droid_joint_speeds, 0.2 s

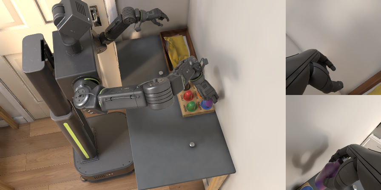R joints 120 26 -135 97 73 -78 144, 600 -224 171, 28 0 -96, 34 -94 10, 33, tips 12 15 104, 21 59 105, 6 61 105, -9 36 47, -18 35 43. L joints 5 23 8 138 19 -67 11, 507 267 197, 62 -2 -79, -79 3 -62, 17, tips 12 -19 105, 13 -61 106, 5 -36 62, -8 -34 55, -18 -33 50. Torso joints 685. Base. Camera 216 -834 1311, 6 52 -85, 97 -22 -6

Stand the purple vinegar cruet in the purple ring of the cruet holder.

[0.06, -0.45, -0.04, -0.09, 0.23, 0.13, 0.09, 0.78, 0.000, 0.000, 0.000, 0.000, 0.000, 0.000, 0.000, 0.000, 0.000, 0.000, 0.000, 0.000, 0.000, 0.000, 0.000, -0.01, 0.00, 0.00, 0.00, -0.01, 0.01, 0.00, 0.78, 0.000, 0.000, 0.000, 0.000, 0.000, 0.000, 0.000, 0.000, 0.000, 0.000, 0.000, 0.000, 0.000, 0.000, 0.000, 0.005, 0.000, 0.000, 0.00]
